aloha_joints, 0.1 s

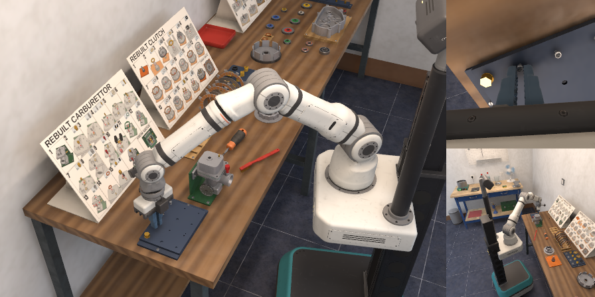R joints -27 47 77 0 57 60, 634 295 885, 0 0 -100, -55 -84 0, 8. Torso joints 464. Base. Camera 287 1340 2119, 11 -75 -66, -99 -14 0
[-0.474, 0.814, 1.343, 0.004, 0.987, 1.052, 0.07, 0.464, 0.000, 0.000, 0.000]

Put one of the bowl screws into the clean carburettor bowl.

[-0.474, 0.794, 1.347, 0.004, 1.003, 1.052, 0.05, 0.464, 0.000, 0.000, 0.000]
